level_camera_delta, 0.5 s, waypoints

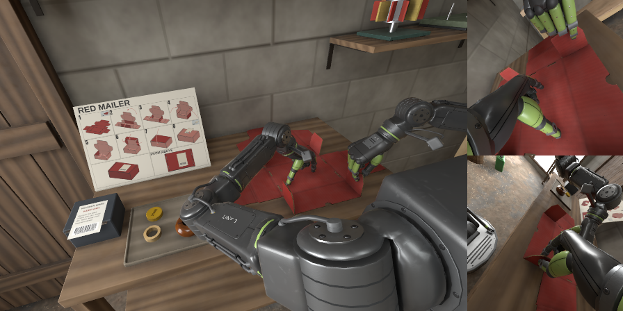R 342 481 531, -2 100 7, -98 -1 -18, 0, tips 17 40 123, 20 53 124, 6 45 63, -10 43 56, -22 42 51. L 193 525 603, 1 100 1, -86 1 -51, 69, tips 15 11 123, 15 -102 125, 7 -43 74, -10 -40 66, -21 -39 60. Base. Camera 1379, -4 57 82, 100 8 0

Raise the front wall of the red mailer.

R493485526495500499500t502516493i500483492m500499501r500500500l500500500 L498516497498500502485t500487503i501513503m500500500r500500500l500500500 B500500500
